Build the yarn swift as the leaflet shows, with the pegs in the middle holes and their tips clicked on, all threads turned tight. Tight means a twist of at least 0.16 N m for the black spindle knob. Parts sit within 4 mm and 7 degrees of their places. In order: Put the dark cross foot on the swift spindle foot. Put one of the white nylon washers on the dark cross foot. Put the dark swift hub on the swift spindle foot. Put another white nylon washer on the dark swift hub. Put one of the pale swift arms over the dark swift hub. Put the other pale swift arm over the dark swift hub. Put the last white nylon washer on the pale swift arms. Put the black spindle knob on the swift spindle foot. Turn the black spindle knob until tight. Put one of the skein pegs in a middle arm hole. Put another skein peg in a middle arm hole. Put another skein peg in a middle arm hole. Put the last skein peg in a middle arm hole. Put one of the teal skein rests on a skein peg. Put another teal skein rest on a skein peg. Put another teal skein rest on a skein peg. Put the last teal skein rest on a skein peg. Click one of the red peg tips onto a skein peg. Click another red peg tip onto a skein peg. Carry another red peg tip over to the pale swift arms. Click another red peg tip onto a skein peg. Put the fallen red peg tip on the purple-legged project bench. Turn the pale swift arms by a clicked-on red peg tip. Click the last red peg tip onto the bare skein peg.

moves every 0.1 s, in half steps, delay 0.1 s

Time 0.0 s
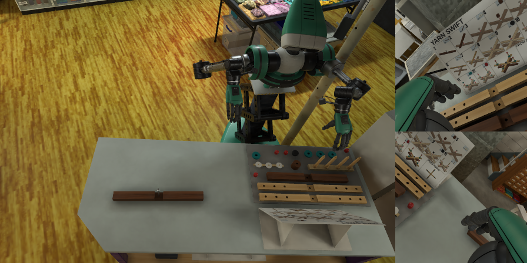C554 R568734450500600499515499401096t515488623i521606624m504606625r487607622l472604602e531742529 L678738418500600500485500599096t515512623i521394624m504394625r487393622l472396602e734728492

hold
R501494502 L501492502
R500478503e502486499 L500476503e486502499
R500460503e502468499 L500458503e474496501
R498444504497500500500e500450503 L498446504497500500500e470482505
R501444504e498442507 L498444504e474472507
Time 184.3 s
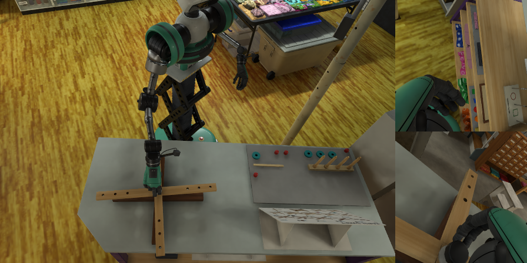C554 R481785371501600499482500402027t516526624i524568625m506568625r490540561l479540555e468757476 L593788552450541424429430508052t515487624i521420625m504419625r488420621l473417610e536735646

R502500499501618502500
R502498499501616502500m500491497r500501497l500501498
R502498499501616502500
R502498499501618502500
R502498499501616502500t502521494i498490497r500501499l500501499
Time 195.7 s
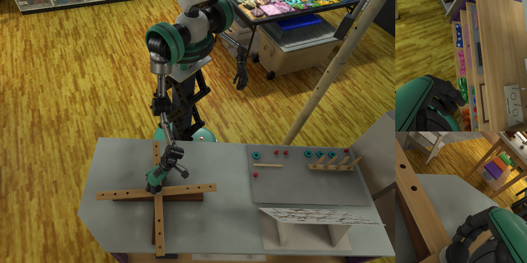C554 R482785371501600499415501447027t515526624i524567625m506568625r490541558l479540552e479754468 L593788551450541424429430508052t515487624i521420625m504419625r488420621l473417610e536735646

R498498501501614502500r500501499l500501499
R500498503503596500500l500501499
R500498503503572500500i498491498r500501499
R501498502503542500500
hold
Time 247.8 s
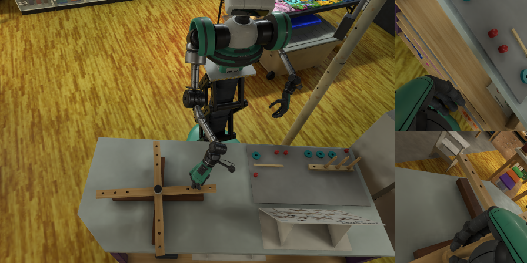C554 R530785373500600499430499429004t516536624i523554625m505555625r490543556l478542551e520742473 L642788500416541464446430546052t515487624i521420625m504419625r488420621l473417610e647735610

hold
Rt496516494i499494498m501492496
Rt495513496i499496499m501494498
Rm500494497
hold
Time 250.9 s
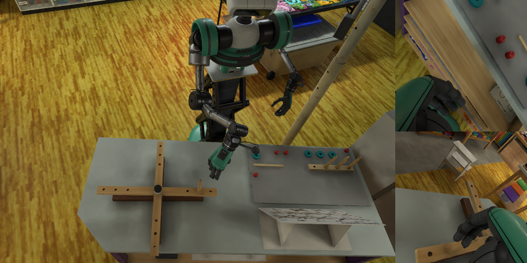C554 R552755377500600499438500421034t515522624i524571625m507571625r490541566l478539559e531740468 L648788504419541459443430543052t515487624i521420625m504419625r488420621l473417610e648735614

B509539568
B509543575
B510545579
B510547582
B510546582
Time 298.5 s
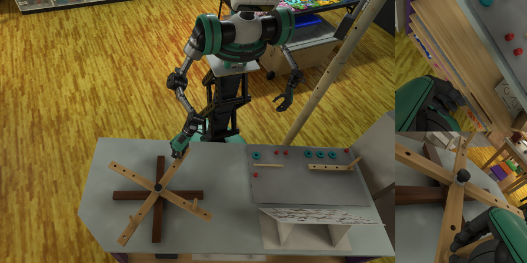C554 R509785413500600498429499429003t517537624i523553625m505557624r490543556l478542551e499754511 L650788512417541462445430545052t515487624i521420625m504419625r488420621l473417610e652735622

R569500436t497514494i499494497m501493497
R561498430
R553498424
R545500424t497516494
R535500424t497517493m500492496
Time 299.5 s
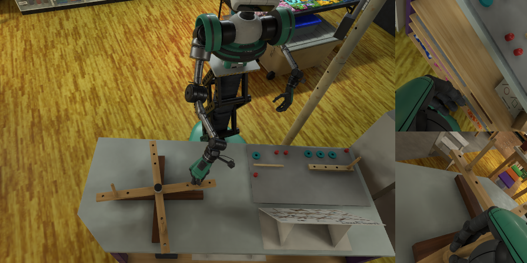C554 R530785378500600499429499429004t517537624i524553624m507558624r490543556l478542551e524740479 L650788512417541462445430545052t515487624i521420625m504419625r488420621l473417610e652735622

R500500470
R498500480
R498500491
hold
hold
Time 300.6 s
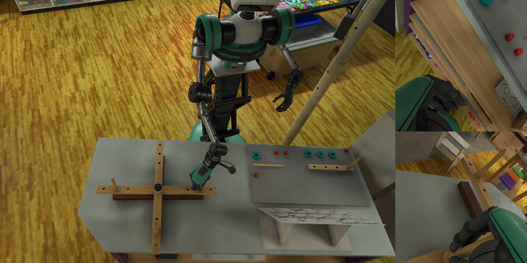C554 R530784374500600498429499429006t516535624i524553625m507559625r490543556l478542551e527735476 L650788512417541462445430545052t515487624i521420625m504419625r488420621l473417610e652735622

R500498500i500503500m500502500
R500496500t500498499i500503500m500503500
R500480500t499491499i500512500m500508500r500498504l500499503
R500454500t498486499i500514500m499510500r500499503
R500422500t498490501i500512501r500498507l501498506
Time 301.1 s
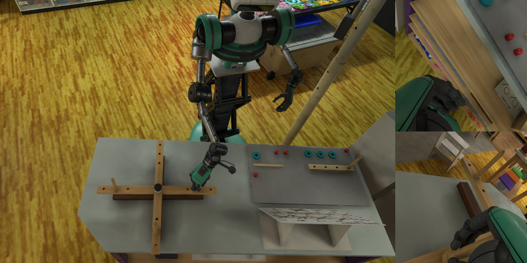C554 R530782374500600498429499429019t517529624i524561625m507565625r490542558l478541552e526735476 L650788512417541462445430545052t515487624i521420625m504419625r488420621l473417610e652735622

R500398500i500507501l500499504
R501384502t500500501r500500504l500500502
R504380502500498500500t500501500r500500502l500500502
R517410504501484502500r500500502e489480488
R539462508501464502500
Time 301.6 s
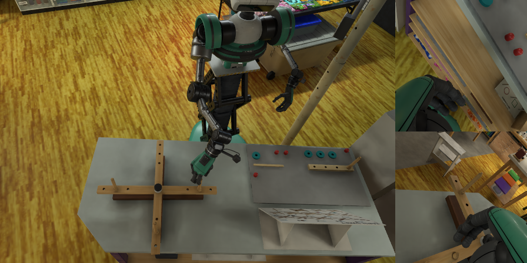C554 R531755374500600498430498428034t515522625i524571625m506571625r490541564l478540557e524730472 L650788512417541462445430545052t515487624i521420625m504419625r488420621l473417610e652735622

R556514512503450500500r500500502l501500502
R560546514503446500500r500499501
R553552512502452499500
R539544508502464499500
R524524506500480500500
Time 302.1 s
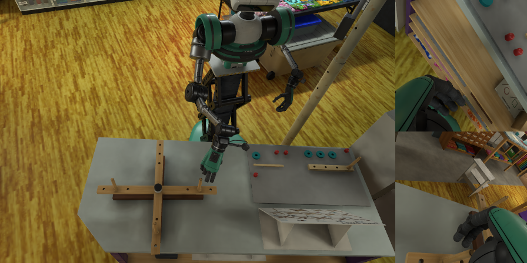C554 R542760377499600499462499408034t515523624i524571625m506571625r490540566l479539559e522736477 L650788512417541462445430545052t515487624i521420625m504419625r488420621l473417610e652735622

R510510502500492500500
R501502502
hold
hold
hold
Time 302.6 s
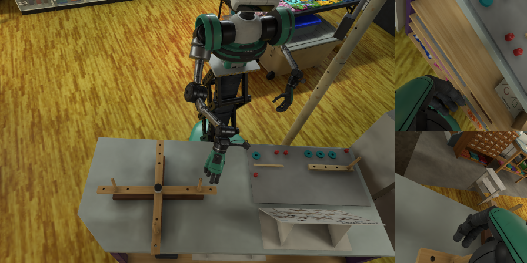C554 R545763378500600499470499404034t515523624i524571625m506571625r490540566l479539559e522738478 L650788512417541462445430545052t515487624i521420625m504419625r488420621l473417610e652735622

hold
B501502506
B504507516
B507512528
B509517539
B511521549
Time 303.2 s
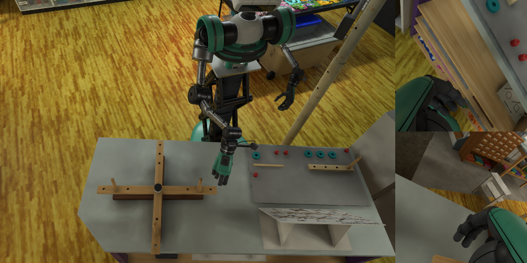C554 R558763375500600499475499403034t515523624i524571625m506571625r490540566l479539559e528738475 L655788515419541457442430542052t515487624i521420625m504419625r488420621l473417610e652735624

B514526559
B515529567
B516532574
B517534579
B518536582
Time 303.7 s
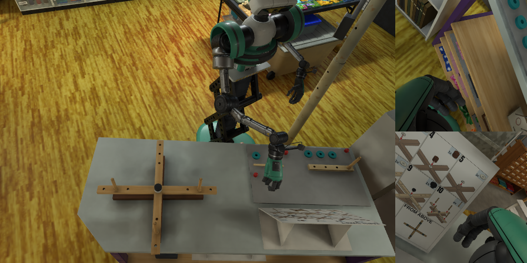C554 R615763372500600500498500400034t515523624i524571625m506571625r490540566l479539559e560738464 L678788531431541440434430527052t515487624i521420625m504419625r488420621l473417610e650735636

B518537584
B518537583
B517535581
B516533577
B516531572
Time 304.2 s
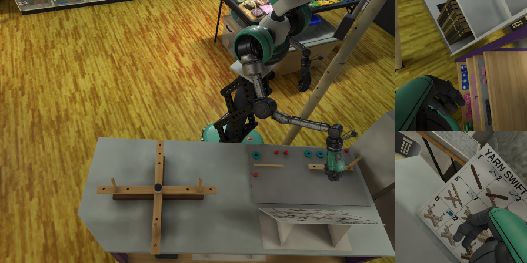C554 R693763391500600499530500405034t515523624i524571625m506571625r490540566l479539559e616738460 L703788561453541422429429505052t515487624i521420625m504419625r488420621l473417610e642735653

B515528565
B513524556
B510520546
B508515535
B506510524
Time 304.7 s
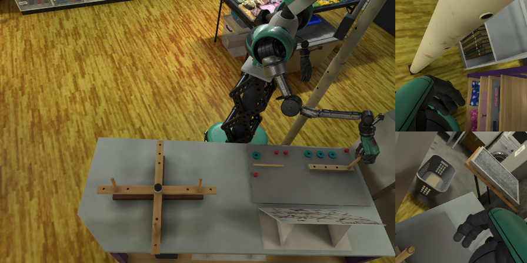C554 R735763413500600499547499412034t515523624i524571625m506571625r490540566l479539559e646738467 L713788582469541414430429492052t515487624i521420625m504419625r488420621l473417610e635735661

R496498498 B503505512
hold
hold
hold
hold
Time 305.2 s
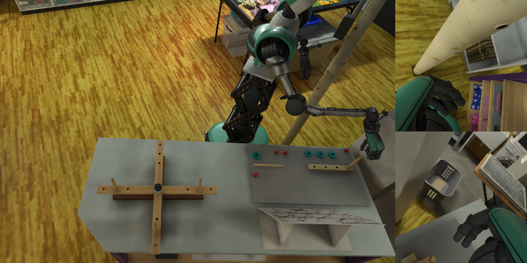C554 R738763416500600499549499413034t515523624i524571625m506571625r490540566l479539559e649737468 L713788584471541414430430490052t515487624i521420625m504419625r488420621l473417610e634735661

hold
R505528503t500501500i500499500
R508560506500498500500
R509592511
R508606509500498500500
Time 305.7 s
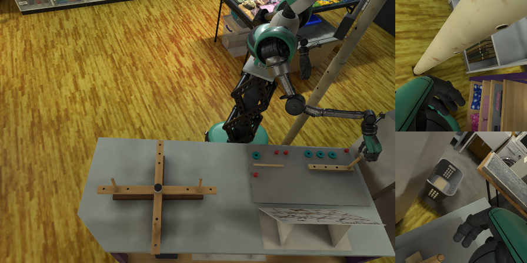C554 R740773417500600499550500413032t515523624i524570625m506571625r490540566l479539559e649740470 L713788584471541414430430490052t515487624i521420625m504419625r488420621l473417610e634735662

R507614508
R503608503
R500582500
R500554500
R500526500
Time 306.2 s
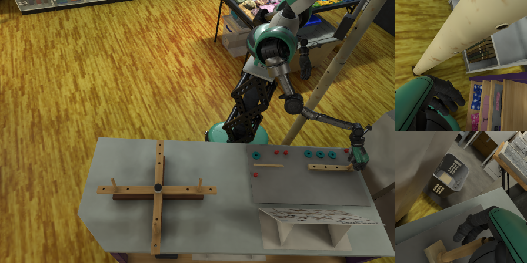C554 R741796418500600500550500414032t515523624i524570625m506571625r490540566l479539559e650742474 L713788584471541414430430490052t515487624i521420625m504419625r488420621l473417610e634735662

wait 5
R499500498
hold
hold
hold
R500498500t500505500i500495500m500496501
R501496502
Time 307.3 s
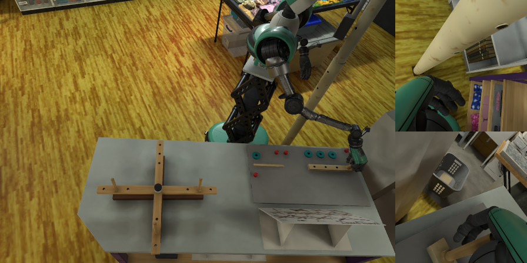C554 R741798418500600500550500413031t515524624i524569626m506570625r490540566l479539559e650742474 L713788584471541414430430490052t515487624i521420625m504419625r488420621l473417610e634735662

Ri500495500m500496500
Rt500504500i500494500m500494500
Rt500504500i500495500m500494500
Rt500504500i500494500
Rt500504500i500494500m500494500
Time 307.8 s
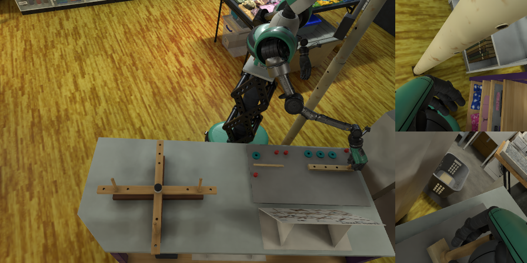C554 R741797418500600500550500413016t515531624i524561626m506562626r490540566l479539559e650742474 L713788584471541414430430490052t515487624i521420625m504419625r488420621l473417610e634735662

Rt499504500m500495500
Rt499504500
Rt500503499i499497499m500498499
Rt501508497i499495498m500496498r500501498l500500498
Rt502512496i498493497m500494497r500500497
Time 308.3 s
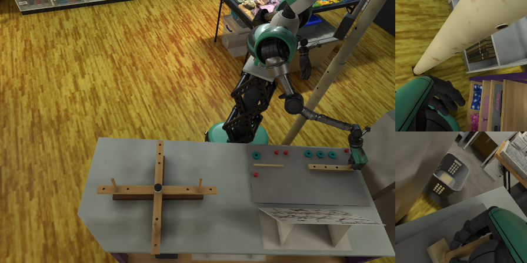C554 R741797418500600500550500413008t515534624i524556626m506557625r490540566l479539559e650742474 L713788584471541414430430490052t515487624i521420625m504419625r488420621l473417610e634735662

Rt502512496l501500497
Rt502512496i498493497r500500497
Rt502513496i499492498m500495498r500500497l501500498
Ri499491497l500500498
R500496500t502513495m500494497r500500497l500500498
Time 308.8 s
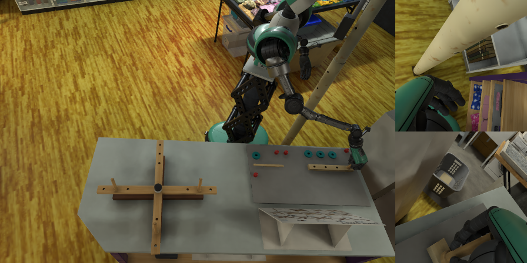C554 R741797418500600500550500413006t515536624i524556626m506556625r490540561l479540555e650742474 L713788584471541414430430490052t515487624i521420625m504419625r488420621l473417610e634735662

R500488500t502514495m499494497l500500498
R500462500
R493438498r500501498l500501498
R464430489500502500500t503515495m500494497l500501498
R432438480501504502500t503516495i497491497m500493497r500501498
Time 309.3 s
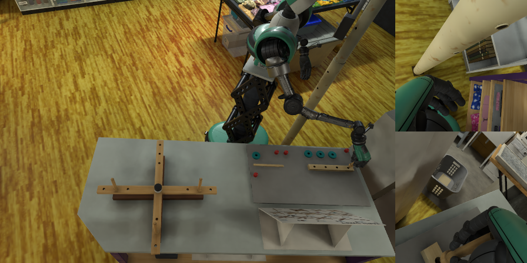C554 R739787417500600499550499413005t515536624i525555625m506556625r490541558l479540552e647743472 L713788584471541414430430491052t515487624i521420625m504419625r488420621l473417610e634735662

R403454471503508500500t503518493i497490496r499501498l500501499
R389468467503510500500t503517494l500501499
R382478468501510502500t502516494r499501499e403518481
R380480472501510502500t502515495i498491496r500502499
R380480478500510500500t502514495m500494497
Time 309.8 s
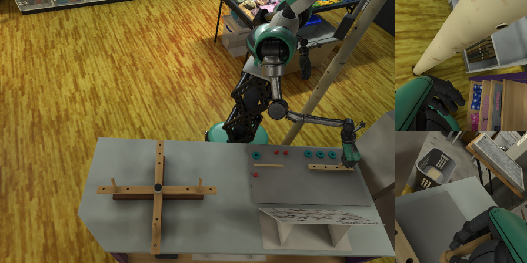C554 R711778409500600500543500410004t515536624i524555625m506556625r490542556l478542551e625748467 L713788584471541414430430491052t515487624i521420625m504419625r488420621l473417610e634735662

R379478484500510500500t502513495i498492497
R377476488501512502500m500495497
R377478491501512502500
R380478494501510502500t502515495i497491497m500494497
R390480496501510502500t503517494i497490496m500493497
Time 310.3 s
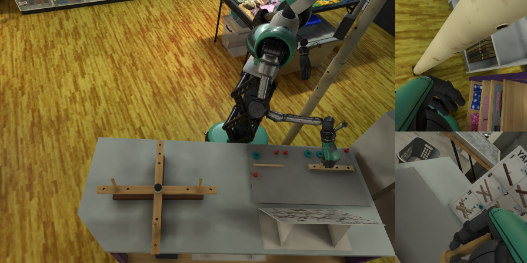C554 R684773406501600500535499406005t515536623i524555625m506556625r490543556l478542551e605750468 L713788584471541414430430491052t515487624i521420625m504419625r488420621l473417610e634735662

R415484497501508502500i497489496
R442490501501506502500
R470496500t502516494
hold
Rt502515495i498490496
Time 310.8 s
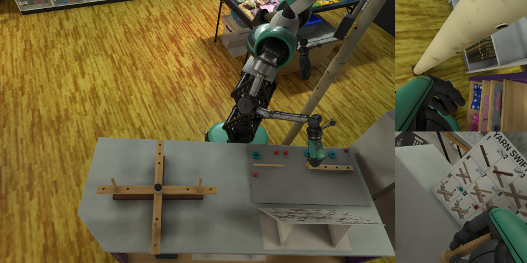C554 R668770405501600500530500405005t516536624i524555626m506556625r490543556l478542551e592749473 L713788584471541414430430490052t515487624i521420625m504419625r488420621l473417610e634735662

Rt502514495m499494497
Ri497491496
Rt502513496 B498497494
Rm500495498 B496493485
Rt503515494i498490496m500494497 B492487472
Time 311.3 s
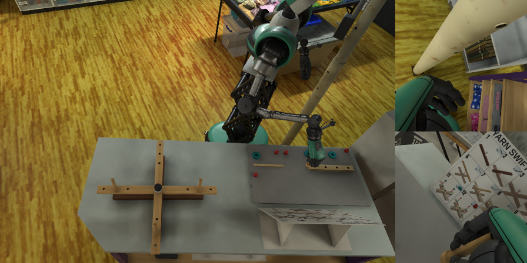C554 R664770404500600500528500404005t515536624i523556625m505556624r490543556l478542551e589749473 L713789583469541414430429492052t515487624i521420625m504419625r488420621l473417610e635735661

Rt503517494i498489496 B489482461
B485477451
B483474442
B480471433
B478468426
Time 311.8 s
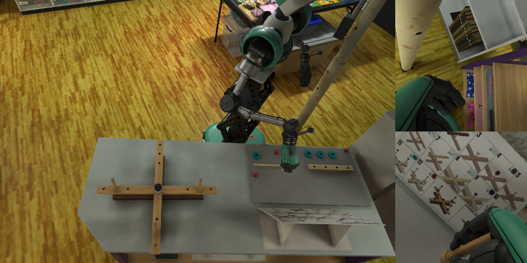C554 R628770395500600500513500401004t515536624i524556625m505556625r490543556l478542551e569749474 L704788564456541420429430503052t515487624i521420625m504419625r488420621l473417610e639735655

Rt502515495i498490496m500494498 B476466422
B475464419
B475463416
Rt502513495m500495497 B475463416
Rt502512496i498491497m500496498 B475464418
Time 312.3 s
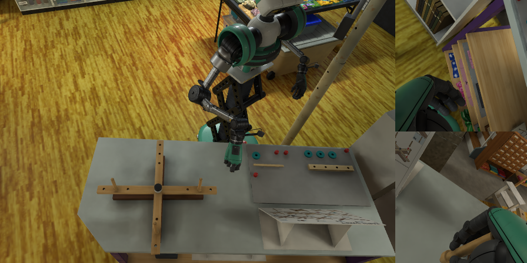C554 R562770395500600500485500401004t515536624i524555625m505555625r490543556l478542551e528749487 L682788535435541436433430523052t515487624i521420625m504419625r488420621l473417610e645735641

Rt501511496i498492497 B476466422
B478468427
B480471434
Rt502511496m501497498 B483474442
Rt502512496m501496498 B486478451
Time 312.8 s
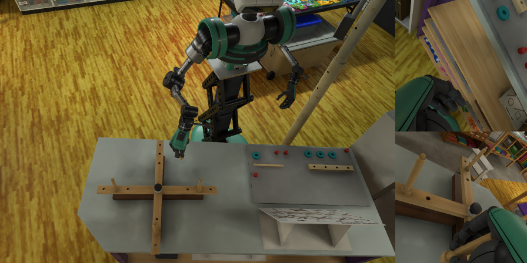C554 R498770413501600500458500409005t515536624i524555625m506556625r490543556l478542551e489749514 L653788515420541456441430540052t515487624i521420625m504419625r488420621l473417610e647735625

B489483461
Rt502515495i497491496m500494498 B492488473
B496493485
hold
hold
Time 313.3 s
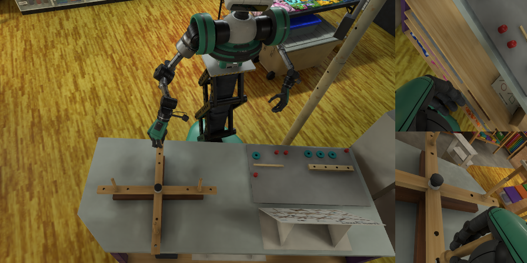C554 R480770422501600500450500413005t515536624i524555625m507556625r490543556l478542551e479749523 L643788510417541463445430545052t515487624i521420625m504419625r488420621l473417610e647735620

hold
hold
hold
hold
R492516499
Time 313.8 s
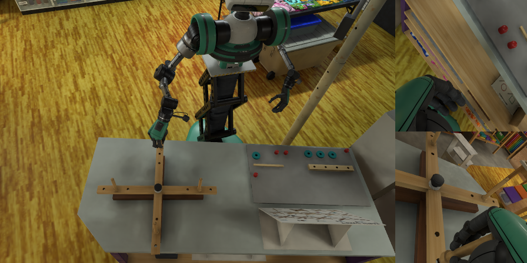C554 R481770422500600500450500413005t515536624i524555625m507556625r490543556l478542551e479749523 L643788510417541463445430545052t515487624i521420625m504419625r488420621l473417610e647735620

R486530499498500501500
R489536499
R494528500
R497518500t503514495
hold
